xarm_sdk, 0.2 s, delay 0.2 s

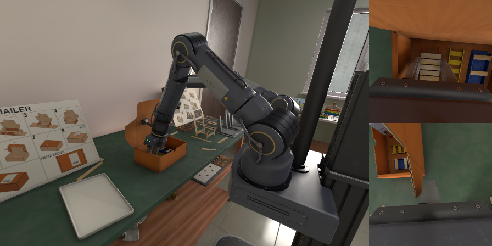R 632 -87 156, 0 43 -90, 100 0 0, 0. L 552 121 32, 28 0 -96, 0 -100 0, 42. Base. Camera 31 728 461, 48 -82 -30, -85 -53 9
right.set_servo_cartesian([632.0, -86.6, 156.0, -180.0, -25.2, 90.1])
right.set_gripper_position(0)
left.set_servo_cartesian([552.3, 121.3, 32.3, -179.8, -16.0, 0.1])
left.set_gripper_position(325)
base.move(0.0, 0.0, 0.0)

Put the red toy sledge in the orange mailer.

right.set_servo_cartesian([631.6, -86.8, 156.2, -180.0, -25.2, 90.1])
right.set_gripper_position(2)
left.set_servo_cartesian([551.9, 121.2, 19.5, -179.8, -16.0, 0.1])
left.set_gripper_position(441)
base.move(0.0, -0.1, 0.0)
